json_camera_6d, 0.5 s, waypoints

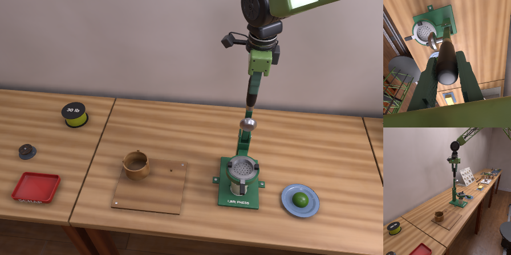R 162 -103 864, 1 66 75, 13 -75 65, 28. Base. Camera 953, -1 -66 -75
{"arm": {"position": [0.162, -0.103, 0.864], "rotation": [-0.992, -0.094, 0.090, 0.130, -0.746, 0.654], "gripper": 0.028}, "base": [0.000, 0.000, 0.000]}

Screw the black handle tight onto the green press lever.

{"arm": {"position": [0.162, -0.104, 0.863], "rotation": [-0.692, -0.540, 0.480, 0.722, -0.523, 0.453], "gripper": 0.038}, "base": [0.000, 0.000, 0.000]}
